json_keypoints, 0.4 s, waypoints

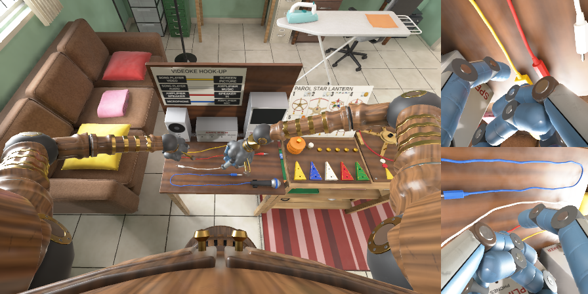R 499 -28 146, -4 49 -87, 64 68 35, 0, tips 0 21 147, 20 0 178, 0 -24 106, -20 0 179. L 623 243 44, 36 7 -93, -89 -29 -36, 0, tips 0 -21 147, 20 0 179, 0 24 107, -19 0 179. Base. Head 0 60. Camera 104 0 1009, 49 0 -87, 0 -100 0
{"right": {"points": [503.9, -86.9, 251.0, 492.7, -35.2, 142.8, 505.5, -21.5, 149.9], "thumb": [0.0, 20.9, 146.8], "index": [19.7, -0.1, 178.5], "middle": [0.0, -24.3, 106.0], "ring": [-20.0, 0.3, 178.8]}, "left": {"points": [580.4, 234.6, 155.6, 614.6, 239.8, 40.3, 632.3, 245.5, 47.6], "thumb": [0.0, -20.6, 147.1], "index": [20.1, -0.1, 178.7], "middle": [0.0, 23.7, 107.2], "ring": [-19.4, 0.1, 178.6]}, "base": [0.0, 0.0, 0.000], "head": [0.000, 1.050]}

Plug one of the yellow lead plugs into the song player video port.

{"right": {"points": [503.9, -86.8, 251.1, 492.7, -35.2, 142.9, 505.5, -21.5, 149.9], "thumb": [0.0, 27.9, 138.8], "index": [19.6, -0.2, 178.5], "middle": [0.0, -25.9, 113.1], "ring": [-19.9, 0.2, 178.8]}, "left": {"points": [601.3, 249.7, 165.7, 611.7, 251.1, 45.7, 628.7, 261.1, 49.0], "thumb": [0.0, -28.6, 136.1], "index": [20.2, -0.5, 178.8], "middle": [0.0, 25.5, 113.3], "ring": [-19.7, 0.0, 178.8]}, "base": [0.2, 0.0, 0.000], "head": [0.003, 1.050]}
